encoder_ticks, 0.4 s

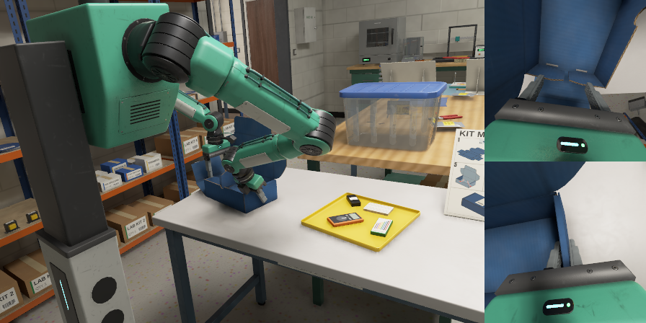R joints 51 25 -102 97 17 -73 102, 515 -69 30, 50 -6 -86, -14 -99 -1, 16. L joints 77 32 -117 92 75 -57 -30, 549 171 85, 1 -1 -100, -99 13 -1, 85. Torso joints 823. Base. Camera -438 -880 590, 70 65 -31, 65 -75 -9
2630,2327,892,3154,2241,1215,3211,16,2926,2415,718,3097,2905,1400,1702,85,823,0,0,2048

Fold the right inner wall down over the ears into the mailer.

2637,2322,879,3145,2252,1209,3210,0,2916,2407,716,3077,2918,1399,1688,86,823,0,0,2048
